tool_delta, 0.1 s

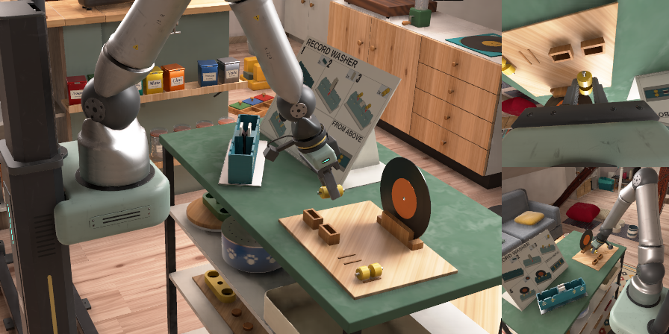R 186 696 1378, 38 92 12, -31 0 95, 25. Base. Camera 1555, 1 43 91, 100 -2 0

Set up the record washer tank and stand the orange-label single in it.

R494550494502500504475 B500500500
